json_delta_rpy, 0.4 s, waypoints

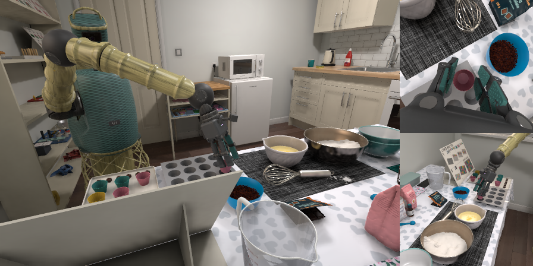R 912 202 80, 37 18 -91, 45 -89 0, 46. Base. Camera 1374 -229 424, -77 53 -37, 58 81 -5

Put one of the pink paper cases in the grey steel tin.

{"arm": {"position": {"x": -0.8, "y": 0.1, "z": -23.8}, "grip": 0.55}}
